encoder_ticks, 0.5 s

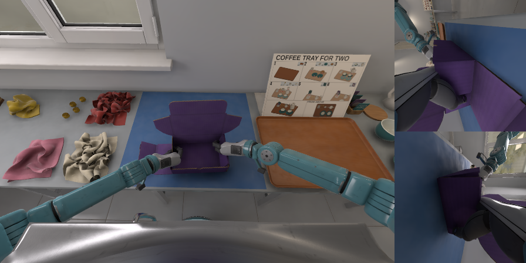R joints 31 42 -67 91 74 -11 -88, 458 -116 811, 69 13 -71, -11 99 8, 16, tips 15 38 124, 21 70 125, 4 68 125. L joints 15 37 -57 100 2 -19 -32, 424 104 807, 77 3 -64, -4 100 -1, 0, tips 13 -40 123, 21 -52 125, 2 -52 124. Torso joints 383. Base. Head 0 56. Camera 111 1 1427, 56 0 -83, 0 -100 0
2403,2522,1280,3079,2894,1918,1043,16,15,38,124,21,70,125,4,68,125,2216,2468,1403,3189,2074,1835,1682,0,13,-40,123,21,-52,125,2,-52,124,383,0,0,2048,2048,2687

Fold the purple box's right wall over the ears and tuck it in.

2382,2509,1296,3070,2845,1919,1053,0,19,68,108,20,52,119,4,56,121,2208,2460,1407,3163,2061,1855,1679,0,19,-70,108,19,-32,114,4,-41,119,382,0,0,2048,2048,2687
